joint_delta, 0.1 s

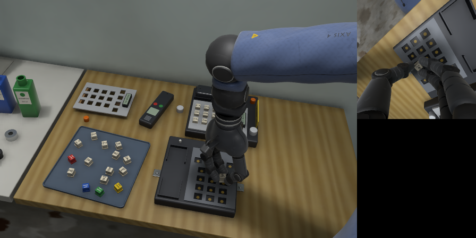R joints 122 34 -127 123 -69 16 116, 616 -208 71, -8 -12 -99, 55 82 -14, 8, tips 0 -16 177, 15 14 178, -15 14 178. Torso joints 577. Base. Camera 63 -184 806, 69 13 -71, 25 -97 6

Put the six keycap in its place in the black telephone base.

R496501499500501496499492t500503499i500497499m500498499 B500500500
